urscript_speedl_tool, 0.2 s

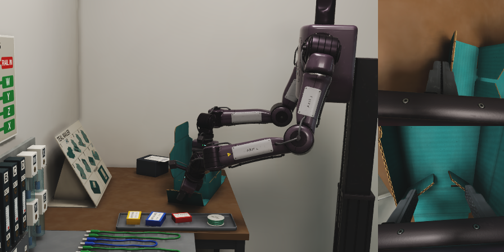R 81 510 2003, -2 100 2, -98 -2 21, 74. L -17 546 1695, -35 79 51, 20 -47 86, 1. Base. Camera 589, 0 16 99, 100 -3 0

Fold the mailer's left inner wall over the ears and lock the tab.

speedl(in_tool([-0.007, 0.004, 0.002, 0.01, 0.01, 0.06]), a=5) # right
rq_move(85) # right
speedl(in_tool([0.028, 0.044, -0.048, -0.01, 0.36, -0.01]), a=5) # left
rq_move(197) # left
set_base([0.000, 0.000, -0.01])
